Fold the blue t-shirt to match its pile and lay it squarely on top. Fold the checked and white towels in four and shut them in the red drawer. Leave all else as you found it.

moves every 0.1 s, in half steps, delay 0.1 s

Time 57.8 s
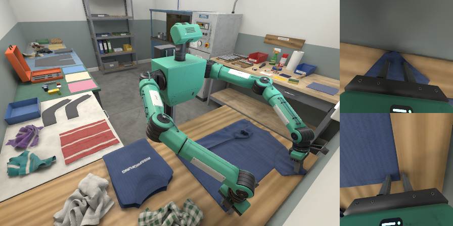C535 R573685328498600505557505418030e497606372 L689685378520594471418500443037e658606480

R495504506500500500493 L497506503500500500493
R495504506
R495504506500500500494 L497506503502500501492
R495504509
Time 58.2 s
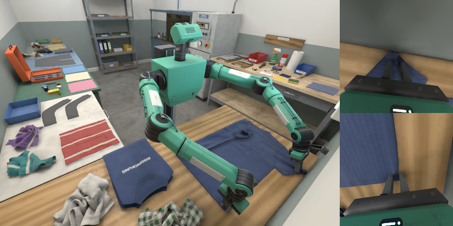C535 R573685328498600505557505418017e496606371 L689685378520594471418500443022e658606481

R495506506500500500496 L499506502501500498494
R495506506
R495506506500500503495 L499506502500500500495
R495504506
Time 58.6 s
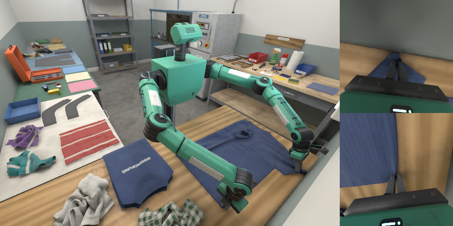C535 R572685329498600505557505418006e495606371 L689685378520594472418500443008e658606480

R495506506500500500500
hold
R496504505
hold
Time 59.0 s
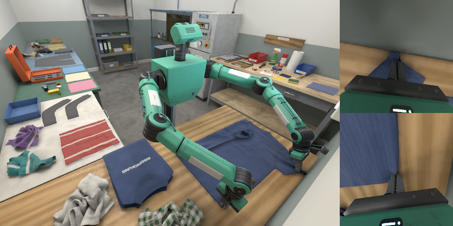C535 R572685330497600505557505418003e494605371 L689685378520594472418500443003e658606480

hold
L499508502
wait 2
R499506502
hold
R497504503 L497506503
R496498505498500499500 L494498508
